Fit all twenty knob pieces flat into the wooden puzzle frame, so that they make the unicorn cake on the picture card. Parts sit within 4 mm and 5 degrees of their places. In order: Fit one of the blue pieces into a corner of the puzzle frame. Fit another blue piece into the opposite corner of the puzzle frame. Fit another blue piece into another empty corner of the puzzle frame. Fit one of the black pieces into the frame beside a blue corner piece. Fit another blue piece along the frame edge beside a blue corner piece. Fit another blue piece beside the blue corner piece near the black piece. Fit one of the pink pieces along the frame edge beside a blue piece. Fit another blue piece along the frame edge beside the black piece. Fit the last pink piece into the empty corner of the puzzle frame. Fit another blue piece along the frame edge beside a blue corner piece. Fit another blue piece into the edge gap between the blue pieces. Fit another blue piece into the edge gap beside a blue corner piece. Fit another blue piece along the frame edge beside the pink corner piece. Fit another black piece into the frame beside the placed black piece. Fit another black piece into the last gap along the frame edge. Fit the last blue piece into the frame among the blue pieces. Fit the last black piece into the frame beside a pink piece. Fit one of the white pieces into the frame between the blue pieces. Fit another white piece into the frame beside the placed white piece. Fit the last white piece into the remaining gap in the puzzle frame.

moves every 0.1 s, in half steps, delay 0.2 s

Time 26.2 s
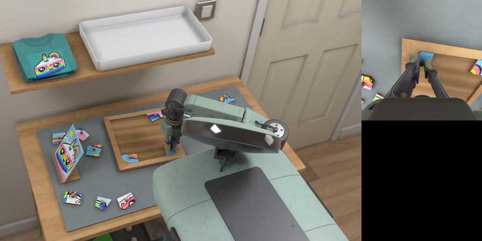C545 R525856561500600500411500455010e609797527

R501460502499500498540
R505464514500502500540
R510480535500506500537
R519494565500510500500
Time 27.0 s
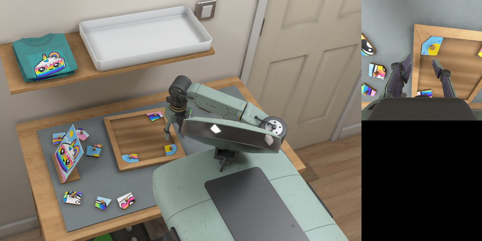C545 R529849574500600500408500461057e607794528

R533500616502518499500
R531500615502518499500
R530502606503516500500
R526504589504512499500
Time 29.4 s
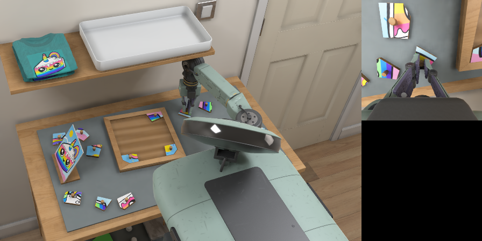C545 R542859620500600500401500485009e590802543

R498464501500498500500
R493454497500486500500
R488456489499470498500
R476472480499448498500
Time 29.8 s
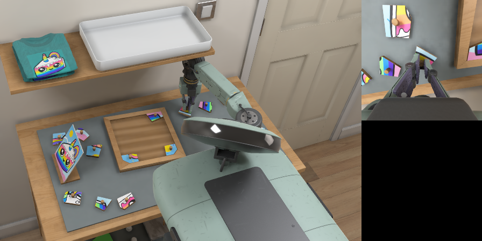C545 R542855620500600500401500484009e589801543

R466492475500426500500
R461500471500414500500
R461500469500410500500
R461500469498410501500
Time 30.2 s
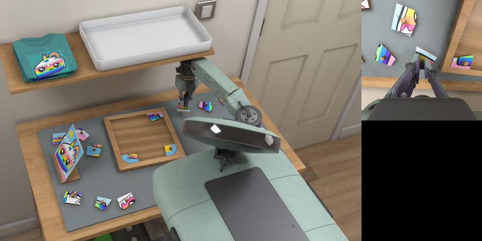C545 R537849616500600500414500449009e589798543

R461502469498410501500
R459502470500408500500
R459500470499410498500
R459500470499408498500
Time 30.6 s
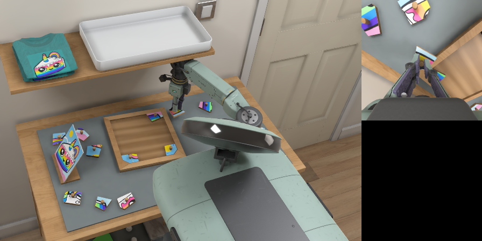C545 R528849610500600500465500406009e589799543

R459500470500410500500
R462500470498412501500e491516509
R466500472498420501500
R470504477500432500500
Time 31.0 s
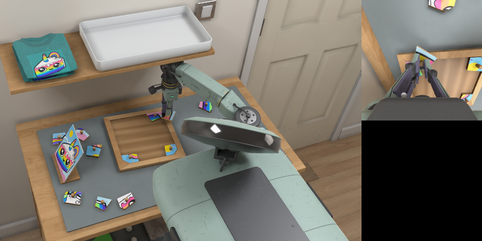C545 R520849603500600501532501405009e587800544

R477506482500448500500
R486514490500470500500
R495520496500488500500
R500516500
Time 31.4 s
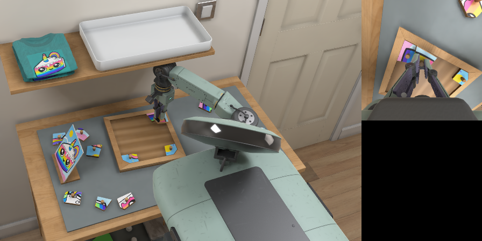C545 R513849598500600501574500433009e586803545

hold
R500500500500500500500
hold
hold
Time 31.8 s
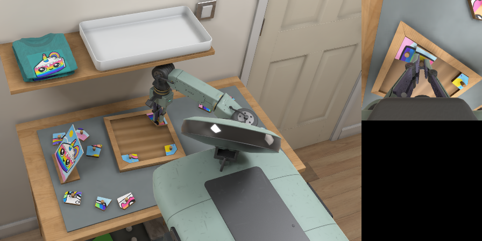C545 R513852597500600500578500437009e586804546

R500504500500504500500
R498508501500508500500
R498510501
R500510500
R501510502
R502508506
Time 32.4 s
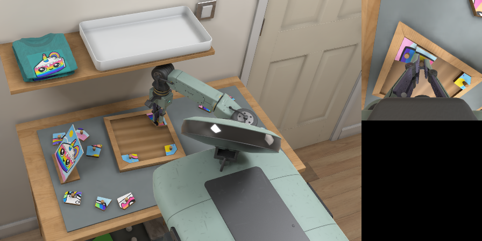C545 R512854598500600500576500435009e586805546

R501508504
R501506502
R500504500
hold
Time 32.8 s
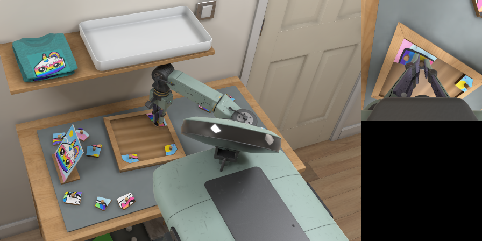C545 R513856598500600500576500435009e586806546

hold
R500502500500502500510
hold
hold
hold
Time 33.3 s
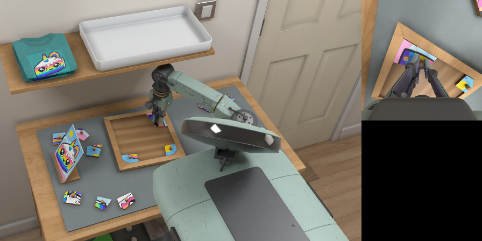C545 R513856598500600500575500434012e586806546

R500488500
R500466500
R492460499500500500540
R478470496500502500500
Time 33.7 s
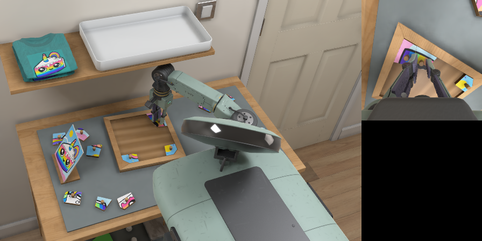C545 R513854598500600500575500434020e586806546

R450486491500506500500
R417496482500510500500
R394500477500512500500
R384500477500514500500
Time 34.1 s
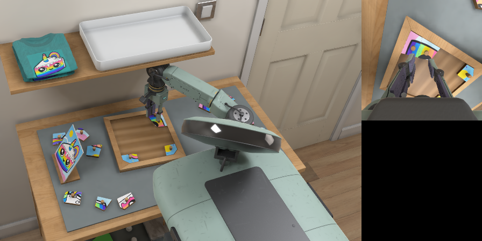C545 R505849597500600500573500432036e582802547

R381500476500514500500
R380500474500514500500
R381500473501514502500
R380500472501514502500
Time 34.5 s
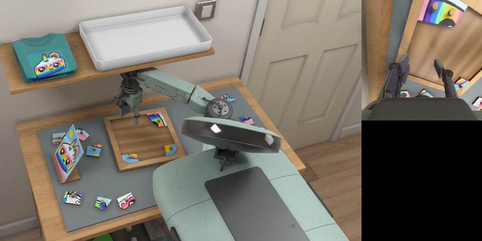C545 R480849592501600500566499425060e563801553

R383500469501514502500
R381500466500514500500
R387500464501514502500
R388500461501514502500
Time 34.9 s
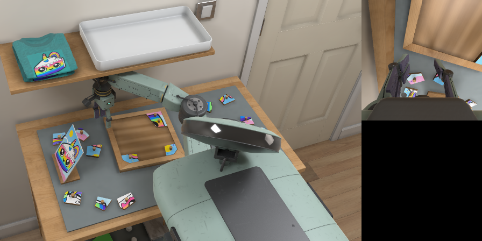C545 R454849585500600500557499418060e541800554

R389500460501514502500
R391498456501514502500
R406502460501512502500
R421506467501510502500
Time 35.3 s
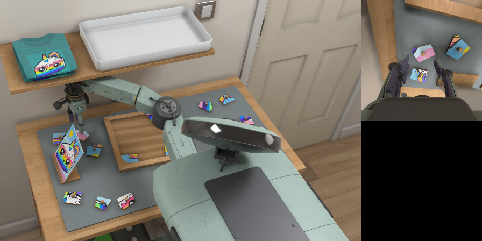C545 R429849576500600499548499412060e517800549

R446514479
R473520489501502502500
R493518497
hold
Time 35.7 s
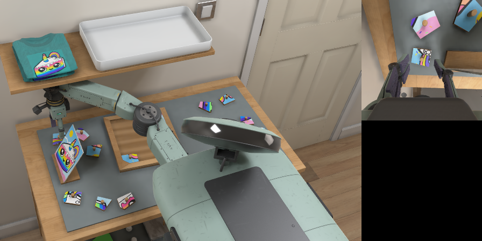C545 R415851570500600500543500410060e500801542

R500502500500500500500
hold
hold
R500514500500500500464
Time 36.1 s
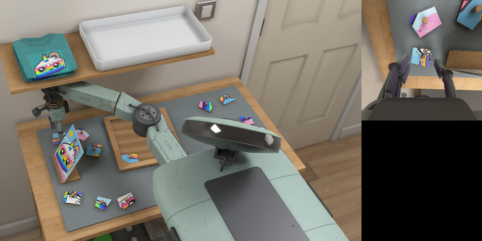C545 R414853570500600500542500409060e500802542

R502528499
R502530499
R500524500500500500460
R499514498500500500460
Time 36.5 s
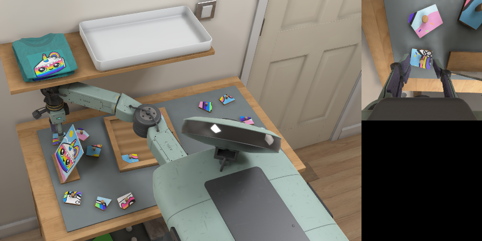C545 R415857570500600500542500409050e500803542

hold
hold
hold
hold
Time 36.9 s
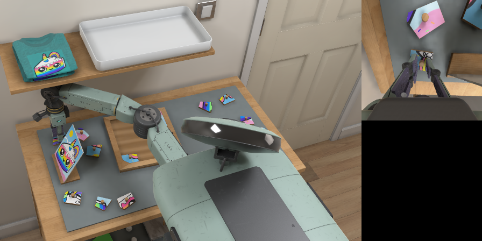C545 R414859570500600500542500409015e500805543

R500496500
R500480500
R502462503500498500504
R516454513500490500500
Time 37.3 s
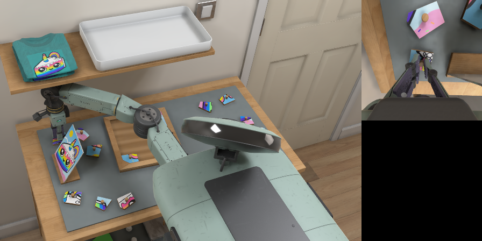C545 R414858570500600500542500409009e500805543

R537456528500476500500
R567472553500456500500
R590492566499442498500
R606500565499430498500
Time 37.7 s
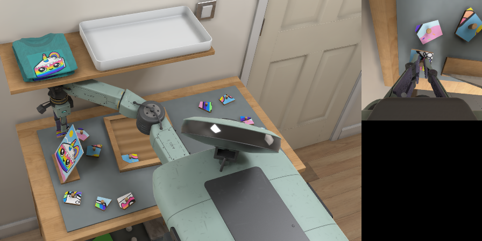C545 R420849574500600500554500416009e503800544

R616502548500420500500
R625500515500414500500
R622500478499416498500e631510523
R613502445498420497500
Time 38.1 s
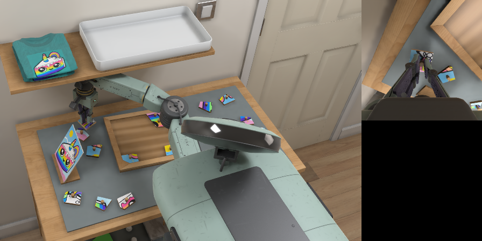C545 R444849586499600501590501456009e524800552

R605502424498424497500
R594500415499430498500
R589500414499434498500
R573502427496446498500
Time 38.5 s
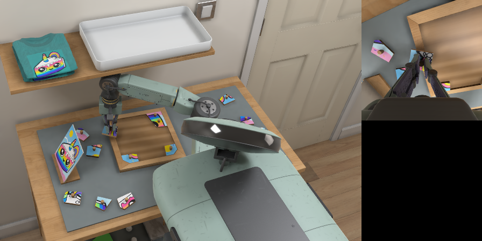C545 R467849574499600501599500513009e552802554

R558506443496458498500
R535516466496474498500
R514522485
R501516494499498498500
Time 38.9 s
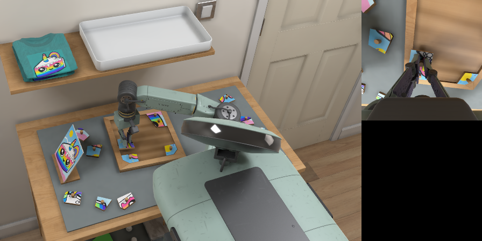C545 R482850560499600501588500548009e570804552

R499506498
hold
hold
R500502500500498500500
R500506500500496500500
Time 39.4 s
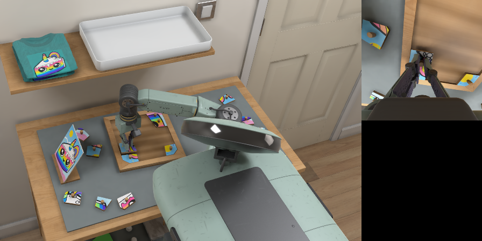C545 R483852559500600500587500550009e572806551

R500508500500496500500
R500510500
R499510498
R498508497
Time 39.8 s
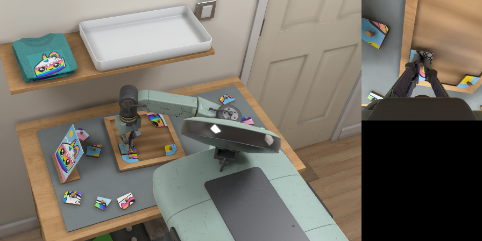C545 R483854559500600500585500552009e572806551

R496508498
R497506500
R499504498
hold
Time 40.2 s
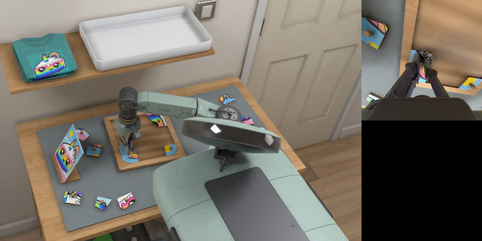C545 R483856558500600500585500552009e572807552

R500502500
hold
hold
R500502500500500500510
hold
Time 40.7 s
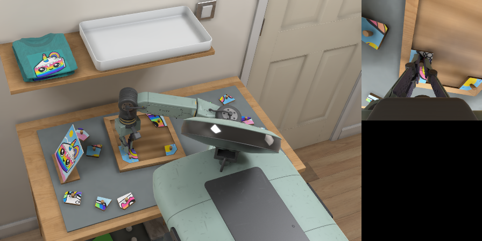C545 R483856558500600500585500552009e572808552

hold
hold
R500486500
R500466500
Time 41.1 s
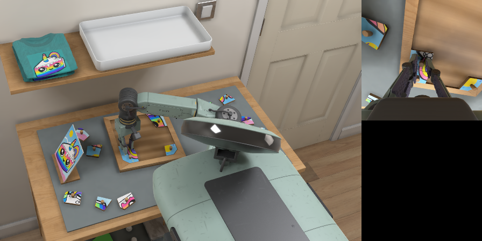C545 R483856558500600500585500552020e572808552

R506460505500502500540
R520470518500504500500e516462489
R544486538500510500500e539462480
R570494561500516500500
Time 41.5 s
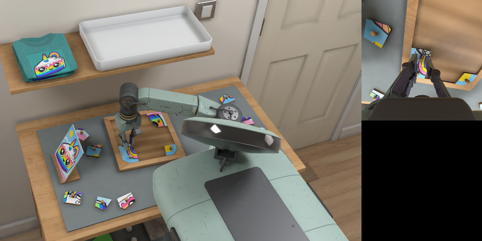C545 R483850559500600500586500551021e572805551

R587500579500518500500
R594502586500520500500
R594500583500520500500
R597500586500522500500
